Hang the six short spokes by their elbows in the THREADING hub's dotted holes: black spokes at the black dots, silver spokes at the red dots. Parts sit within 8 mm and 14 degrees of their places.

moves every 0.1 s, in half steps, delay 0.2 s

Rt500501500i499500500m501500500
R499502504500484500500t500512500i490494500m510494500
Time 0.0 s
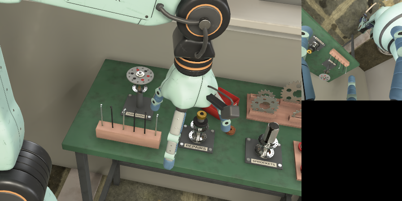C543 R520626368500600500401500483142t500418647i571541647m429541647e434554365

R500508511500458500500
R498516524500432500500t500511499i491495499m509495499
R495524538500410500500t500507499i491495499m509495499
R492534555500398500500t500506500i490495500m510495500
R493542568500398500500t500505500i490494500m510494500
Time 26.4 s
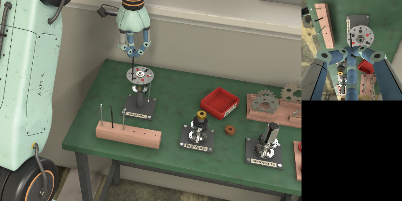C543 R492658472500600500568500573000t500493646i506504647m493504646e457566398

R500564497500506500500
R497566497500506500500
R497560497501506499500
R497548497
R499530499500502500500t500503499i495498497m505497497
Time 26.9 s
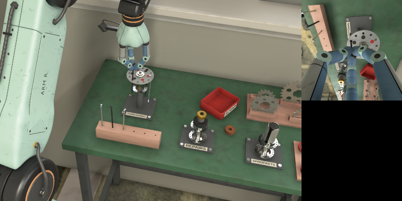C543 R492671471500600499571500570000t500493646i506504647m493504646e458569402

R500518500t500501500i498499499m502499499
R500508500501502501500t500499500i501501500m499501500
Rt500497500i503502500m497502500
R500500500t500495500i504503500m496503500
Rt500492500i507504500m494504500
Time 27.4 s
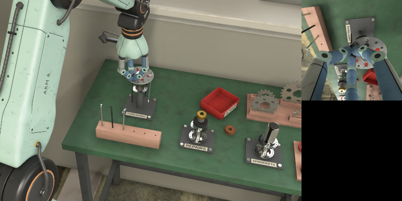C543 R491679471500600500573500568001t500492647i507504647m492505647e459571404

Rt500494500m496502500
Ri504502500
hold
hold
hold
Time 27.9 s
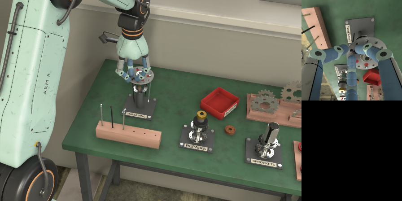C543 R491679471500600500573500568016t500484647i514508647m486508646e459571404

hold
hold
hold
hold
hold
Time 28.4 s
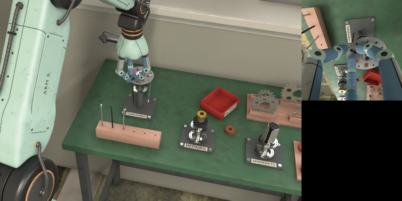C543 R491679471500600500573500568017t500484647i514508647m486508646e459571404

hold
R500496500
R500490500
R501480499
R500474494499496499500
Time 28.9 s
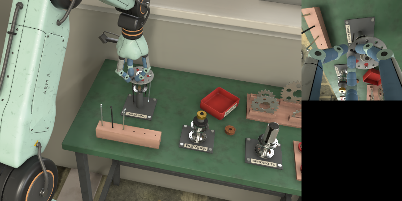C543 R491679471500600500573500568017t500484647i514508647m486508646e459571404

R496476479499476499500
R492482463500452500500
R491490448500428500500
R491500439499412501500
R490508438499406501500
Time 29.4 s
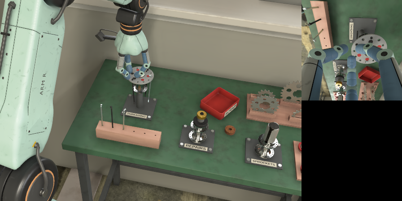C543 R491673467500600500560500580017t500484647i514508647m486508646e457567399

R490512440500404500500
R491518448500404500500
R492522455497402500500
R493524467497404500500
R495524474500402500500
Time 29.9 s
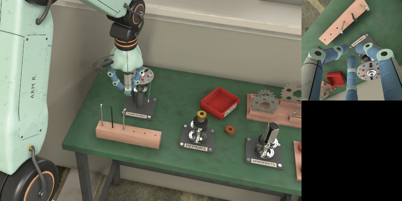C543 R488676451500600501477499597017t500484647i514508647m486508646e454561389

R496520482500404500500
R497518486499408499500
R500512492500432500500
R500508494500460500500
R500504497500482500500
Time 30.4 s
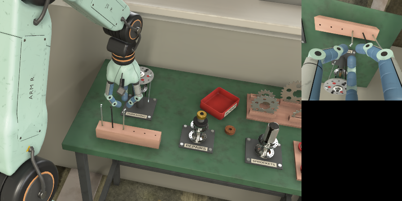C543 R487681444500600500410500543017t500484647i514508647m486508646e453561388

R500500500500494500500
hold
hold
R500508500
R499518501500498500500
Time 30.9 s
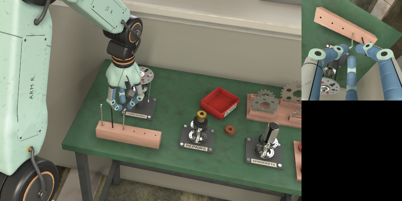C543 R487682443500600500403500525017t500484647i514508647m486508646e454561388

R497526500500496500500
R500530500500496500500t500505500i495497500m504498500
R500524500
R500518500500498500500t500505500m504498500
Rt500505500i495497500m504498500
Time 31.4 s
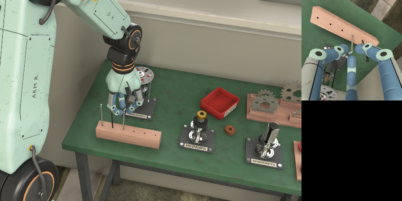C543 R487688443500600500403500523013t500486647i513507647m487507647e455562391

Rt500505500i495497500m504498500
Rt500505500i495497500m504497500
Rt500505500i495497499m505497500
Rt500503498i496497497m504498497
Rt500505497i492496495m507496495
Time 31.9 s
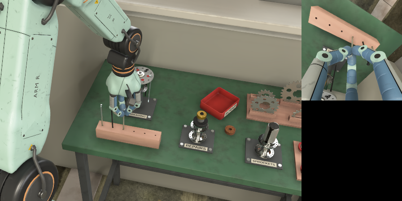C543 R487690443500600500402500522001t500492647i507504648m492505647e456563393

R500500500
R500490500i493496496
R500474500
R500448500
R500426503500504500500
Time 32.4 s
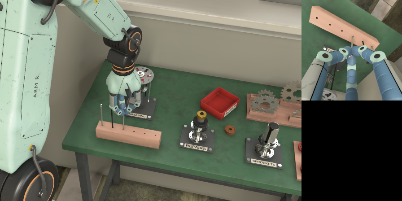C543 R487688443500600500402500522000t500493647i506504647m492504646e455563392

R503410511500522500500
R504406521500546500500
R508408537500568500500
R509414552499584501500
R512428567499590501500
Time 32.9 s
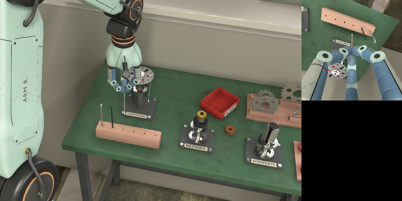C543 R487666447500600501411500545000t500493647i506504647m493504646e450558383

R514442578500590500500
R517464589500590500500
R518482594500592500500
R517496589500592500500
R514502581501592499500
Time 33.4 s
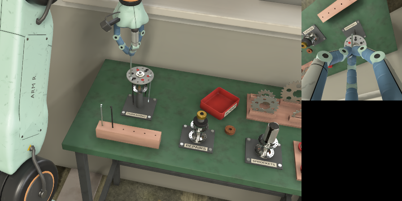C543 R491650467500600500474500597000t500493647i506504647m493504646e454562391

R512510564503592500500
R509516547503586500500
R505518528501564499500
R503514514501538499500
R500506506503518500500i495497497m504497498
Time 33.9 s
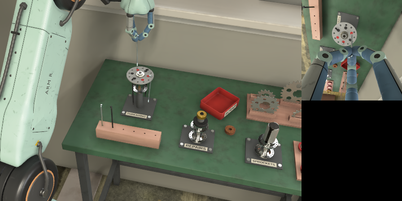C543 R494652485500600499553501585000t500493647i506504647m493504646e460573406

R500502500t500503498i496498497m503497498
hold
hold
R499504499i496498498m504498498
R499506499
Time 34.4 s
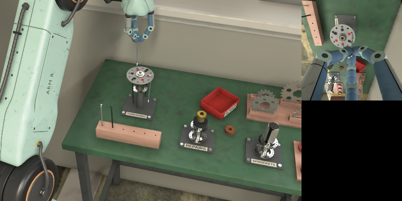C543 R494653486500600500563500578000t500493647i507504646m492504647e461574408

R499510499
R499512499
R500514500
R500514500
hold
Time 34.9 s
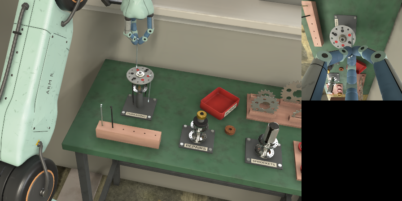C543 R494656486500600500563500578000t500493646i507504647m492504647e461574408

hold
hold
R500514500
R501532501
R501552501
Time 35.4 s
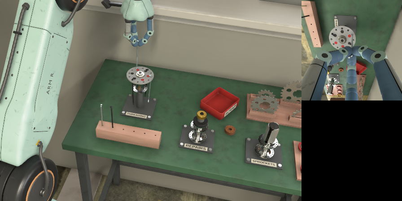C543 R494657486500600500563500578000t500493646i507504647m492504647e461574408

R500564503
R500566503
R501562501
R500546500
R500532500i497498498m503498498
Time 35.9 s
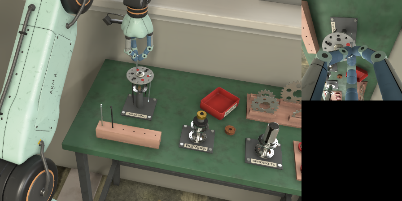C543 R494673486500600500563500578000t500493646i507504647m492504647e462578412

R500518500t500501500i499499500m501499500
R500508500t500499500i501501500m499501500
Rt500497500i503502500m497502500
Rt500495500i504503500m496503500
R500500500t500492500i507504500m494504500
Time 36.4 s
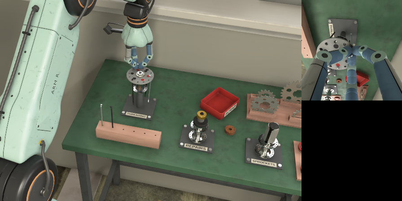C543 R494679486500600500563500578002t500492647i508505647m491505647e463580414

Ri505503500m496502500
hold
Rt500499500
hold
hold
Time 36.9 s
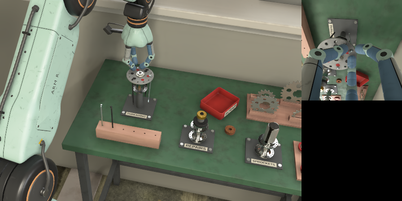C543 R494679486500600500563500578017t500484647i514508647m486508647e463580414

hold
hold
hold
hold
hold
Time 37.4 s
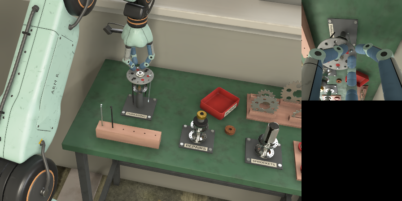C543 R494679486500600500563500578017t500483647i514508647m486508647e463580414

hold
R500492500
R500482497
R492470486500492500500
R481466471500484500500
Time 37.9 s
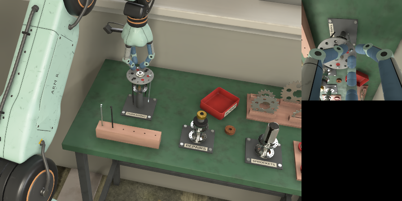C543 R494678486500600500563500578017t500483647i514508647m486508647e463580414

R468478450500478500500
R457496430499474499500
R450502420497470500500
R448504417499470501500
R449508421499470501500
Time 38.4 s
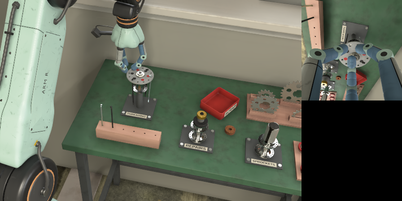C543 R486673473501600500547499588017t500484647i514508647m486508647e457570404

R450514423499470501500
R457522433500470500500
R466528444500470500500
R474528459499470501500
R481526469499472501500
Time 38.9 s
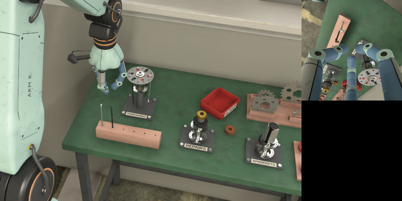C543 R474677453501600501520499598017t500484647i514508647m486508647e449561389

R489520480497480500500
R493512490499488499500
R496506496500494500500
hold
hold
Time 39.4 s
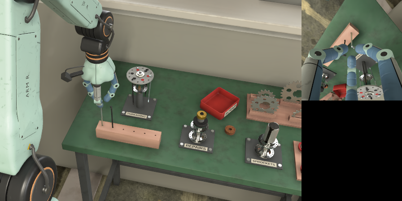C543 R470682446501600500501500600017t500484647i514508647m486508647e448560387

R501508501
R501518501
R500526500
R501530499t500505500i495497500m505497500
R500524500
